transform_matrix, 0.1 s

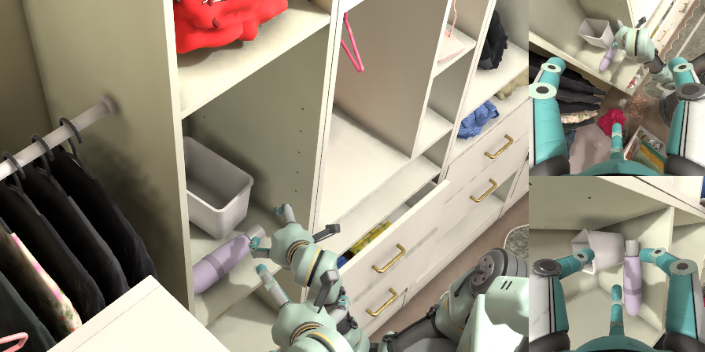R 489 -365 132, 44 -68 -59, -2 65 -76, 70, tips 0 -43 147, 37 21 147, -37 21 147. L 400 -31 406, 26 -69 -67, -93 -38 3, 142, tips 0 82 147, 71 -41 147, -71 -41 147. Camera 324 684 1626, 11 -62 -78, -98 -21 2
right matrix: -0.898 -0.025 0.440 0.489 -0.350 0.646 -0.678 -0.365 -0.268 -0.763 -0.588 0.132; gripper: 0.070; thumb: 0.000 -0.043 0.147; index: 0.037 0.021 0.147; middle: -0.037 0.021 0.147
left matrix: 0.275 -0.926 0.258 0.400 -0.616 -0.376 -0.692 -0.031 0.738 0.031 -0.674 0.406; gripper: 0.142; thumb: 0.000 0.082 0.147; index: 0.071 -0.041 0.147; middle: -0.071 -0.041 0.147

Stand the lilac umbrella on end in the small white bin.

right matrix: -0.808 -0.382 0.449 0.505 -0.585 0.611 -0.532 -0.365 -0.072 -0.693 -0.717 0.096; index: 0.038 0.021 0.147; middle: -0.038 0.021 0.147
left matrix: 0.274 -0.926 0.259 0.400 -0.617 -0.376 -0.692 -0.031 0.738 0.030 -0.674 0.406
